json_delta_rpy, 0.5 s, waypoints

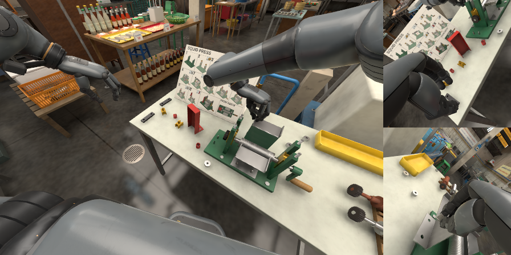R 529 -137 955, -21 -25 -94, -28 -91 30, 0, tips 16 42 123, 24 55 124, 6 54 125, -14 43 56. L 401 390 1040, 0 0 -100, -64 77 0, 32, tips 16 -22 123, 26 -71 125, 6 -71 125, -15 -71 121. Base. Head 14 50. Camera 125 19 1310, 62 16 -77, 25 -97 0

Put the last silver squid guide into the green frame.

{"right": {"position": {"x": -1.9, "y": 1.7, "z": -6.3}, "rotation": {"roll": 0.0, "pitch": -0.1, "yaw": -1.9}, "thumb": {"thumb_x": 7.9, "thumb_y": 38.2, "thumb_z": -22.1}, "index": {"index_x": -2.0, "index_y": -23.9, "index_z": -12.9}, "middle": {"middle_x": 0.0, "middle_y": -22.2, "middle_z": -14.4}, "ring": {"ring_x": 0.2, "ring_y": -0.4, "ring_z": 0.4}}, "left": {"position": {"x": -0.1, "y": -0.2, "z": 0.1}, "thumb": {"thumb_x": 0.0, "thumb_y": -0.1, "thumb_z": 0.0}, "index": {"index_x": 0.4, "index_y": -0.6, "index_z": 0.0}, "middle": {"middle_x": 0.0, "middle_y": -0.1, "middle_z": 0.0}, "ring": {"ring_x": -0.1, "ring_y": 0.0, "ring_z": 0.0}}}
